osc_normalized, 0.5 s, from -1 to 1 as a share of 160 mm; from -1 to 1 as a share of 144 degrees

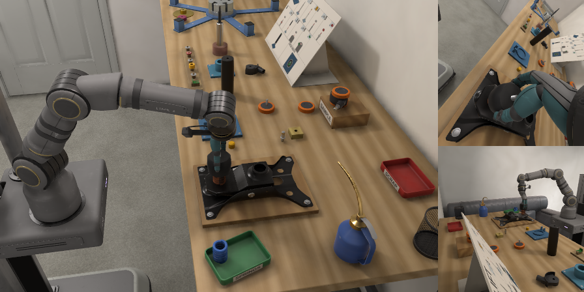R 505 -44 123, -4 -21 -98, 24 95 -21, 56, tips 14 5 105, 20 74 105, 5 74 105. Base. Camera 392 -816 817, 11 76 -64, 99 -15 -1

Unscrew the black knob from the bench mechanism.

[0.005, 0.004, -0.001, 0.001, 0.001, 0.335, -0.51, 0.022, -0.124, 0.006, 0.002, 0.077, 0.000, -0.001, 0.075, 0.007, 0.000, 0.000, 0.000]
